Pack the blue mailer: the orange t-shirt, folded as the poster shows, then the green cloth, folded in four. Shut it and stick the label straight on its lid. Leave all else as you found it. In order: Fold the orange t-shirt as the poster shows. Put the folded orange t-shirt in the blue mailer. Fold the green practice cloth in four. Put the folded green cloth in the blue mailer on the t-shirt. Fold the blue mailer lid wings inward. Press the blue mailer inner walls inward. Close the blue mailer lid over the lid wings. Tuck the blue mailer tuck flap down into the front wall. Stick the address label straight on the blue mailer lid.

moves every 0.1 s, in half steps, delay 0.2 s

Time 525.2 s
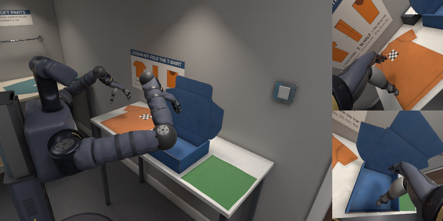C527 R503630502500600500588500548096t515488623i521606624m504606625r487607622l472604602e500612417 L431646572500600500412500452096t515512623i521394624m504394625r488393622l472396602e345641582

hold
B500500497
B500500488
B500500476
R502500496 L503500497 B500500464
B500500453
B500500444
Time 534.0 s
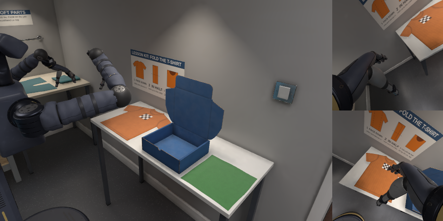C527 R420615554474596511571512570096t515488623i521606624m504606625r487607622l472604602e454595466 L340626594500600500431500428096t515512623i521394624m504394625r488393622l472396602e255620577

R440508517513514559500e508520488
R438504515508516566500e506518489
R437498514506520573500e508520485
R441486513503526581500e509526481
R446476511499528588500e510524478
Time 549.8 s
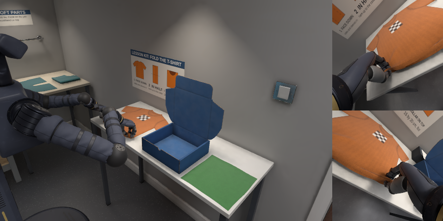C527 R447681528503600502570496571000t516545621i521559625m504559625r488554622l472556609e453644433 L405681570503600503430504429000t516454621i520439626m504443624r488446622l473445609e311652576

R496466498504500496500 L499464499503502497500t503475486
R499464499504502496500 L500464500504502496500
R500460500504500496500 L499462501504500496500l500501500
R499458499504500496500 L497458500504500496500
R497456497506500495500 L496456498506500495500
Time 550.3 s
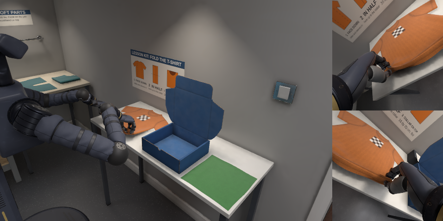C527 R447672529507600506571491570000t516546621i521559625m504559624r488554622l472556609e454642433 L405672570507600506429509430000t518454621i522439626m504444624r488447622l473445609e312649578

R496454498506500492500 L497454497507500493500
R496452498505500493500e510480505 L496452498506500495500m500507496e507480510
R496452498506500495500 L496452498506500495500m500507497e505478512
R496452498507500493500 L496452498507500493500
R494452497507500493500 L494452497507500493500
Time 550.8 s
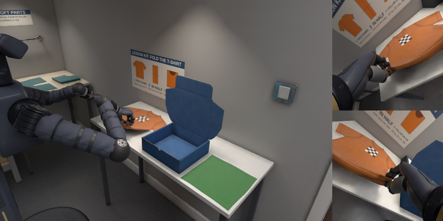C527 R446660528512599512570483570000t516546621i521559625m504559624r488554622l472556609e456638434 L404659570512599512430517431000t518453621i522439626m504445624r488447622l472446609e313644580

R493450495507500493500 L492450497506500495500i497522491
R492450497506500495500 L492450497506500495500
R492450497505500493500 L492452497507500493500
R492452497506500492500 L492452497506500492500
R492454497507500493500 L492452497506500495500
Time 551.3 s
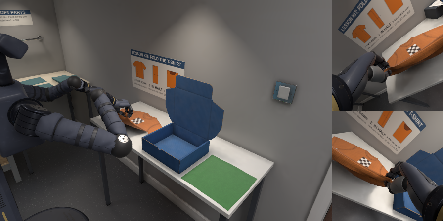C527 R445646528518597518568474568000t516546621i521559625m504558624r488554622l472556609e457634436 L403646570518597519431526432000t517453621i517439626m504446624r488447622l472446609e315640582

R490454495506500495500 L490454495506500495500
R490456495506500495500e506478513 L492458494506500495500e505478509
R489458497506500495500e507480510 L492458497506500495500
R489462497505500493500e505482512 L492460497506500495500
R492464497503500494500 L490462495506500495500
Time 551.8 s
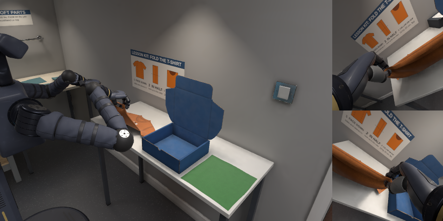C527 R443633527524594524567466566000t516546621i521559625m504558624r488554622l472556609e459629440 L401633569524594524433534434000t517453621i516439626m504446624r488447622l472446609e316634584

R492466497504500496500 L490468495504500496500
R492468497504500496500 L492470497504500496500
R493474498504500496500 L494474497
R493480498 L494478497503500497500
R497488497501500499500 L497488497
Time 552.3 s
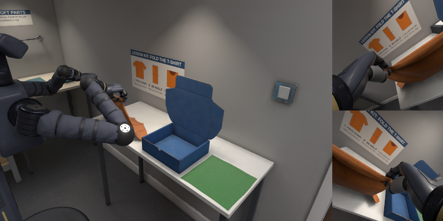C527 R440623526529592528565460565000t516546621i521559625m504558624r488554622l472556609e459625443 L398623568528592529435540436000t517453621i516439626m504446624r488447622l472446609e318630585

hold
L500500500
R500500500
hold
hold
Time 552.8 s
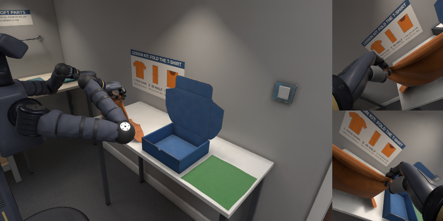C527 R440621526530591529564458564000t516546621i521559625m504558624r488554622l472556609e459624443 L398621568529591530435541436000t517453621i516439626m504446624r488447622l472446609e318630586

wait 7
R500492500501500499500 L499492499500500497500
R497482500 L497482500
R494474500503500497500 L496476498503500497500
R494472500503500497500 L496472498
R494470497503500497500 L494468500504498496500
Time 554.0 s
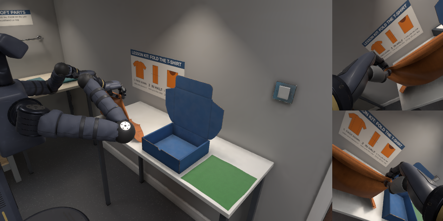C527 R440619526530591530564457564000t516546621i521559625m504558624r488554622l472556609e459623445 L398619568530591530436542436000t517453621i516439626m504446624r488447622l472446609e319628586

R493468495504500496500 L493466498504500496500
R492464497504500496500e506464500 L490464495504500496500e499464511
R490462495503500494500e509448498 L490464495504500496500e489448515
R489462494503500494500e509446495 L489462494504500496500e487446515
R489462494504500496500e503452497 L489462494504500496500e491452511
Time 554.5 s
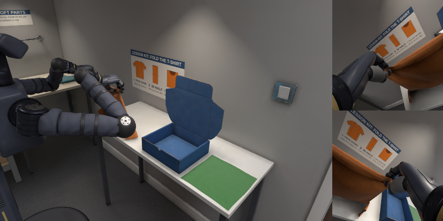C527 R438610526533588533563453562000t516546621i521559625m504558624r488554622l472556609e461614447 L396609567533588534438547438000t517453621i516439626m504446624r488447622l472446609e319620588

R489462494504500496500e504450496 L489462494504500496500e487448509
R489462494504500496500e500450494 L489462494503500494500e484446506
R488464492504500496500e500448492 L488462492502500496500e487450506
R486466491503500497500e499448490 L486464491503500497500e484452503
R486466491503500497500e496450490 L486468494503500497500e486452502
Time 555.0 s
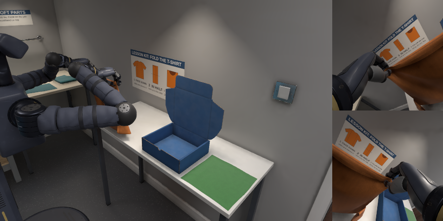C527 R435599524537585537560448560000t516546621i521559625m504558624r488554622l472556609e461600445 L393599566537585537440552440000t517453621i516439626m504446624r488447622l472446609e316606590

R488468492503500497500e495452488 L488470492503500497500e483452502
R488472492503498497500e495454486 L486472491503500497500e477454499
R486476491e494458487 L486474491503500497500e479458498
R489478491501500499500e493464490 L489478491e486466496
R492482494e495474494 L492484494501500499500e487474498
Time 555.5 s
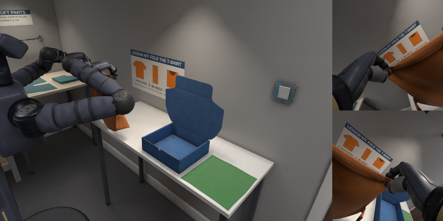C527 R431591522539583539559444559000t516546621i521559625m504558624r488554622l472556609e460587442 L390590564539583540441556441000t517453621i516439626m504446624r488447622l472446609e311593590

R494490497501500499500e497486497 L494490497
hold
L500500500
hold
hold
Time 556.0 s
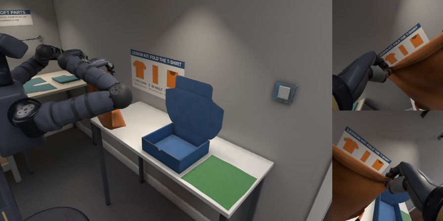C527 R430587521540582540558443558000t516546621i521559625m504558624r488554622l472556609e459583441 L388587562540582540442557442000t517453621i516439626m504446624r488447622l472446609e309589590

hold
R500500500
hold
hold
hold
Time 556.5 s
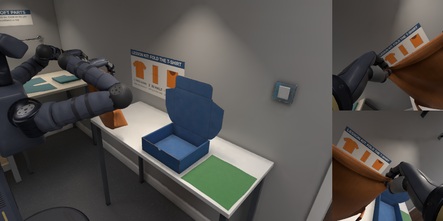C527 R430587521540582540558443558000t516546621i521559625m504558624r488554622l472556609e459583441 L388587562540582540442557442000t517453621i516439626m504446624r488447622l472446609e309589590

hold
hold
hold
hold
hold
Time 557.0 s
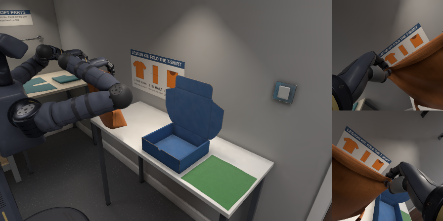C527 R430587521540582540558443558000t516546621i521559625m504558624r488554622l472556609e459583441 L388587562540582540442557442000t517453621i516439626m504446624r488447622l472446609e309589590

hold
hold
hold
hold
hold
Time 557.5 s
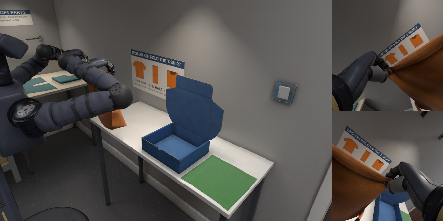C527 R430587521540582540558443558000t516546621i521559625m504558624r488554622l472556609e459583441 L388587562540582540442557442000t517453621i516439626m504446624r488447622l472446609e309589590

hold
hold
hold
hold
hold
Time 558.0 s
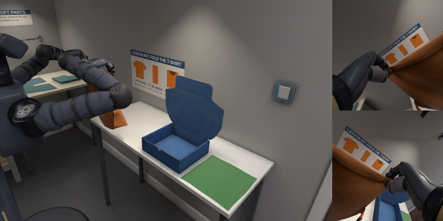C527 R430587521540582540558443558000t516546621i521559625m504558624r488554622l472556609e459583441 L388587562540582540442557442000t517453621i516439626m504446624r488447622l472446609e309589590

hold
hold
hold
hold
hold
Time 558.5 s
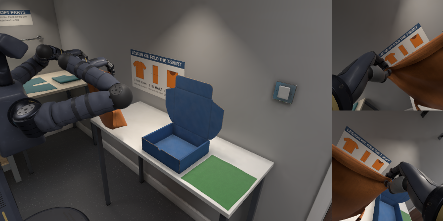C527 R430587521540582540558443558000t516546621i521559625m504558624r488554622l472556609e459583441 L388587562540582540442557442000t517453621i516439626m504446624r488447622l472446609e309589590

hold
hold
hold
hold
hold
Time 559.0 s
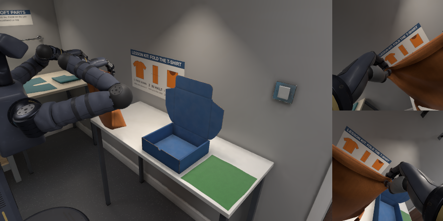C527 R430587521540582540558443558000t516546621i521559625m504558624r488554622l472556609e459583441 L388587562540582540442557442000t517453621i516439626m504446624r488447622l472446609e309589590

hold
hold
hold
hold
hold
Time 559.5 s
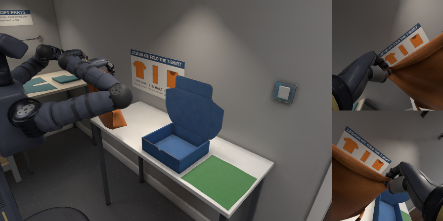C527 R430587521540582540558443558000t516546621i521559625m504558624r488554622l472556609e459583441 L388587562540582540442557442000t517453621i516439626m504446624r488447622l472446609e309589590

hold
hold
hold
hold
hold
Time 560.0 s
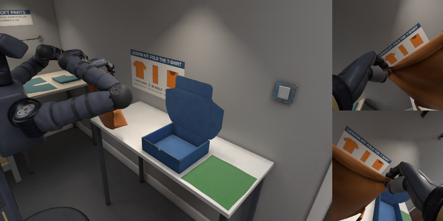C527 R430587521540582540558443558000t516546621i521559625m504558624r488554622l472556609e459583441 L388587562540582540442557442000t517453621i516439626m504446624r488447622l472446609e309589590

hold
hold
hold
hold
hold
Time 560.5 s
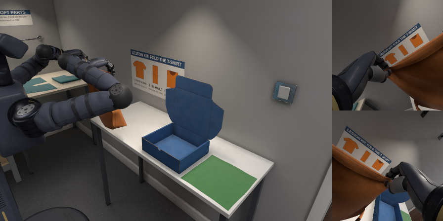C527 R430587521540582540558443558000t516546621i521559625m504558624r488554622l472556609e459583441 L388587562540582540442557442000t517453621i516439626m504446624r488447622l472446609e309589590

hold
hold
hold
hold
hold
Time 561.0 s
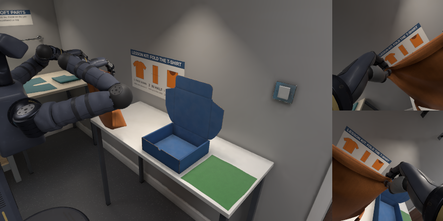C527 R430587521540582540558443558000t516546621i521559625m504558624r488554622l472556609e459583441 L388587562540582540442557442000t517453621i516439626m504446624r488447622l472446609e309589590

hold
hold
hold
hold
R493504493497500503500e497492497 L493504493497500503500e496492498
R485508484494500505500e496482493 L484508485496500504500e492484497
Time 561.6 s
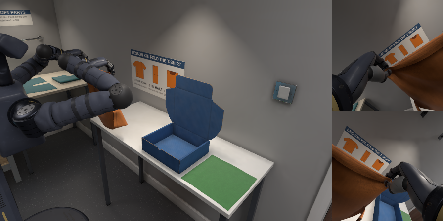C527 R430587521540582540558443558000t516546621i521559625m504558624r488554622l472556609e459583441 L388587562540582540442557442000t517453621i516439626m504446624r488447622l472446609e309589590

R480510478493500507500e495476488 L478510479494500505500e487476495
R478512479493500507500e492472485 L478512479491500508500e485472495
R482518484491500508500e495478488 L482518484491500511500e487480495
R491522490491500511500e498488491 L491522490491500511500e490488498
R497528497491500511500e498492489 L497530497491500508500e487492498
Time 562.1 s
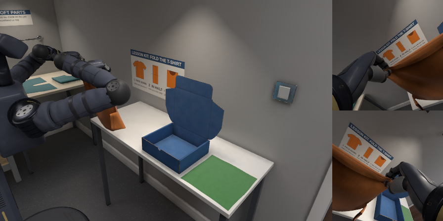C527 R425591516535587534562451562000t516546621i521559625m504558624r488554622l472556609e458578438 L383591557534587535438549438000t517453621i516439626m504446624r488447622l472446609e306584589

R500536500491500508500e498492489 L500536500491500508500e483492499
R500542500491500508500e502504493 L500540500491500508500e483492499
R500546500491500508500e506516500 L500546500490500509500e486496499
R501550501490500509500e507522502 L501550501490500509500e491508502
R503552503491500511500 L503552503491500508500
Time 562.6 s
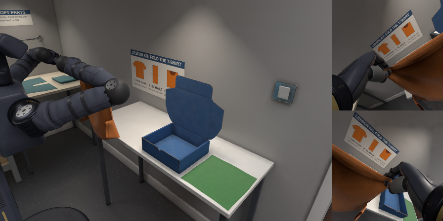C527 R424602515527593526566462565000t516546621i521559625m504558624r488554622l472556609e458578436 L382602557526593527434538435000t517453621i516439626m504446624r488447622l472446609e302582589

R503550503492500510500m500491497 L503550503491500508500
R501548501493500507500 L501548501491500508500
R503546503494500505500r500499500 L503546503493500507500
R505544506494500505500t503524487 L507544507495500507500
R509542510494500505500i499481492 L509544510497500506500
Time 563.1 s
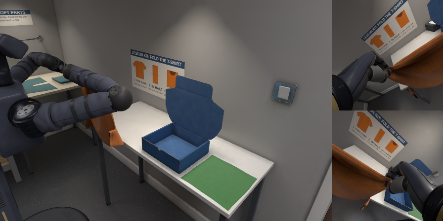C527 R425616515520596519568473568000t516546621i521559625m504557625r488554622l472556609e460585437 L383616557519596519432527432000t517453621i516439626m504446624r488447622l472446609e302588590

R512542511494500505500 L511542509496500504500
R512538511496500504500m501491496l500499500 L511538512494500505500
R512536511496500504500 L511534512496500504500e497514503
R511532512497500506500r500499500 L511532512496500504500
R509528510497500506500 L509528510496500504500
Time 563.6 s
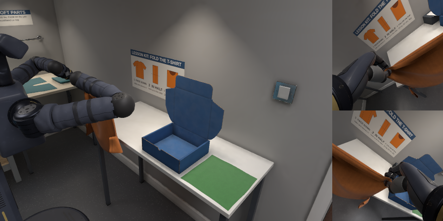C527 R428627518515598514569479569000t517547621i525558625m504557625r488553622l472555610e461592438 L386628560514598515431520431000t517453621i516439626m504446624r488447622l472446609e303594591

R510524508497500503500e500508500 L510524508497500503500
R510520508e500506500 L507520507499500501500
R504512504499500501500e501502499 L504512504
hold
hold
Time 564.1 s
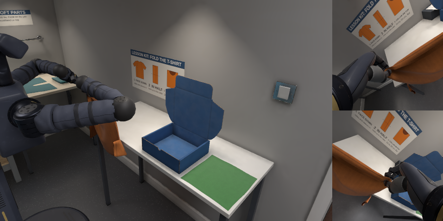C527 R430634521512599511570484570000t518547621i525558625m505557625r488552622l472555609e462595438 L388634562512599512430517431000t517453621i516439626m504446624r488447622l472446609e303598592

L500498500
R500498500
hold
R500498500
R500498500
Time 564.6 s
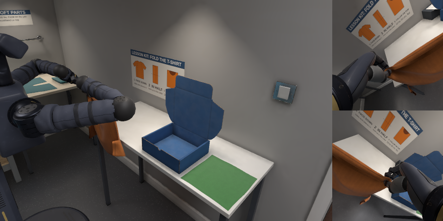C527 R430634521512599511570484570000t518547621i525558625m505557625r488552622l472555609e462594438 L388634562512599512430517431000t517453621i516439626m504446624r488447622l472446609e303598592

R500498500
hold
hold
hold
hold
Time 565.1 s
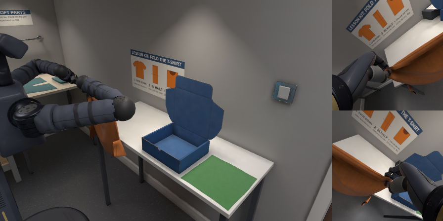C527 R430633521512599511570483570000t518547621i525558625m505557625r488552622l472555609e462594438 L388634562512599512430517431000t517453621i516439626m504446624r488447622l472446609e303598592

hold
hold
hold
hold
hold
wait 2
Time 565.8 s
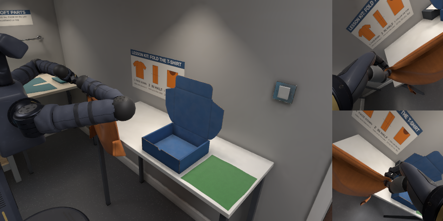C527 R430633521512599511570483570000t518547621i525558625m505557625r488552622l472555609e462594438 L388634562512599512430517431000t517453621i516439626m504446624r488447622l472446609e303598592

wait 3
B504500500
B515500500
L503502500499500501500 B529500499
B542500498
B551500497
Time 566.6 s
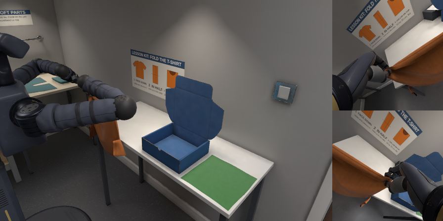C527 R433633524512599512570483570000t518547621i525558625m505557625r488552622l472555609e466594442 L392633566512598512430517431000t517453621i516439626m504446624r488447622l472446609e308598596

L504502504 B556500496
B555500496
B550500497
B540500497
B527500498
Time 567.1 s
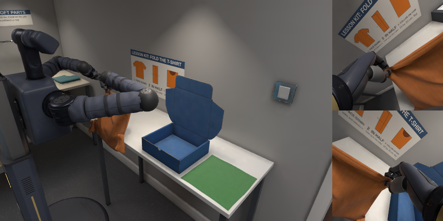C527 R456634545512599511571484569000t518547621i525558625m505557625r488552622l472555609e486594462 L414634587511599511429516431000t517453621i516439626m504446624r488447622l472446609e329598617

B512500499
hold
hold
hold
R504502502
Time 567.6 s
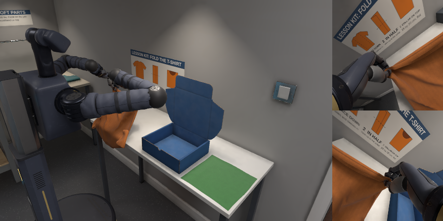C527 R460633549512599511571483569000t518547621i525558625m505557625r488552622l472555609e491594466 L419633591512599512429517432000t517453621i516439626m504446624r488447622l472446609e335598622

hold
L500500500
hold
hold
hold
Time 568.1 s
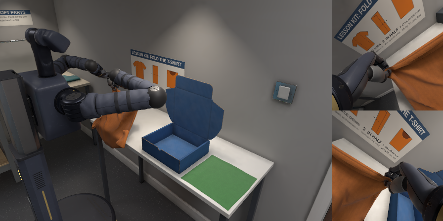C527 R461633549512599511571483569000t518547621i525558625m505557625r488552622l472555609e491594466 L419634592512599512429516432000t517453621i516439626m504446624r488447622l472446609e335598622

hold
hold
hold
hold
hold
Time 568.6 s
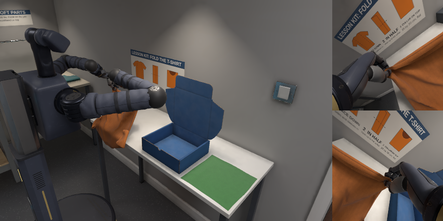C527 R461633549512599511571483569000t518547621i525558625m505557625r488552622l472555609e491594466 L419634592512599512429516432000t517453621i516439626m504446624r488447622l472446609e335598622

hold
R505512506 L505512506
R511524515 L511524515
R517532522 L516532521
R520536525 L519536524
R524540527499498501500 L521540527499498501500
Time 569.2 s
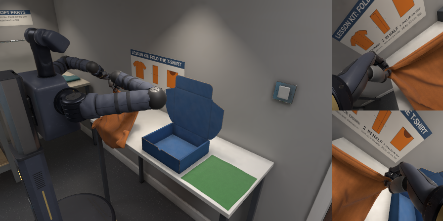C527 R463638552512599511571484569000t518547621i525558625m505557625r488552622l472555609e491597467 L422638594512599511429516432000t517453621i516439626m504446624r488447622l472446609e335600623

R526542528 L524542530
R528544531 L528544531
R529546535 L529546535
R532548538501500501500e499518514 L531546537499498501500e510516499
R534546537500498503500 L534546537e513514499
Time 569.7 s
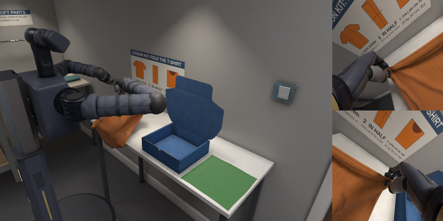C527 R470650561511599510570485569000t518547621i525558625m505557625r488552622l472555609e492604470 L429650603510599511429515431000t517453621i516439626m504446624r488447622l472446609e336607623

R535544536 L535544536
R536544537 L535544536499500499500
R538542539499500501500 L536542537497500500500
R538538539497500503500 L536538537497498503500
R538536536497500503500 L535536536497498503500
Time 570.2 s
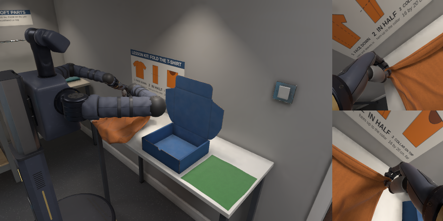C527 R480663571509599509570487570000t518547621i525558625m505557625r488552622l472555609e491610475 L439663613509599509430513430000t517453621i516439626m504446624r488447622l472446609e341613622

R534534534497500503500 L534532534497500503500e527506494
R531530531498500504500 L532528533497500503500
R530524530500500503500e493504525 L530524530497500503500
R526520525499500501500 L524520524
R520514519499500501500 L519516521499500501500
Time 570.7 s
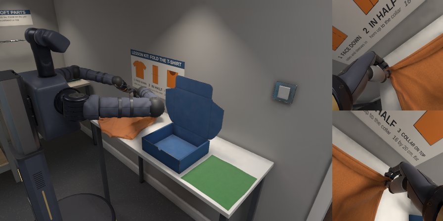C527 R490672581506600506570492571000t518547621i525558625m505557625r488552622l472555609e489613482 L448672623505600505430508429000t517453621i516439626m504446624r488447622l472446609e349615620

R511508512 L511508512
R503502503
hold
hold
L500500500
